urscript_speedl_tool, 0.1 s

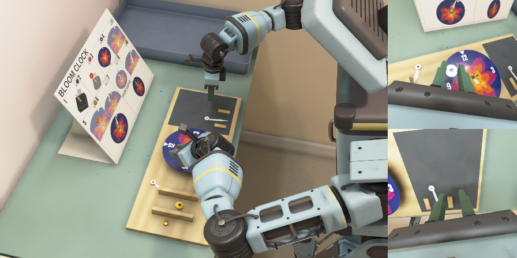R 92 1146 1202, 0 100 0, 7 0 100, 29. L -20 1124 926, -54 67 51, 68 0 73, 23. Base. Camera 2031, 2 74 67, 100 -3 0

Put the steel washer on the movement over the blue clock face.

speedl(in_tool([0.000, 0.000, 0.000, 0.00, 0.00, 0.00]), a=5) # right
rq_move(189) # right
speedl(in_tool([0.011, 0.199, 0.015, -0.16, 0.07, 0.22]), a=5) # left
rq_move(254) # left
set_base([0.000, 0.000, 0.00])
